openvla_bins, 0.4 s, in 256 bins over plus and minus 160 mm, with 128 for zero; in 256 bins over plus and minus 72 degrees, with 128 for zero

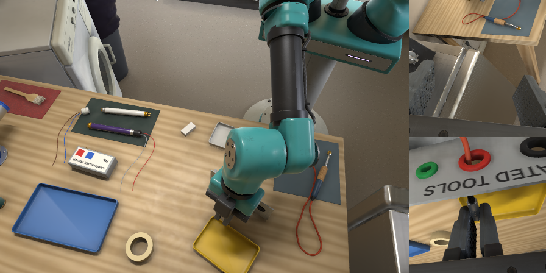R 45 163 565, -18 72 67, 80 50 -33, 9. L 560 -77 544, -79 59 16, -6 -33 94, 94. Camera 628, -1 -54 -84

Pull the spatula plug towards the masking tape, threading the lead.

71 117 117 122 135 150 0 128 128 128 128 128 128 255
